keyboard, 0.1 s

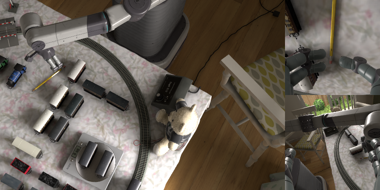R -339 978 884, 76 32 -57, -65 23 -73, 126, tips 0 -75 146, 12 74 147, -12 74 147. L -288 1281 643, 15 98 -15, -68 21 70, 20, tips 0 19 130, 12 -18 130, -12 -18 130. Camera 1336, 6 92 38, 100 -6 0

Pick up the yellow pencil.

L> d1 f9 s1
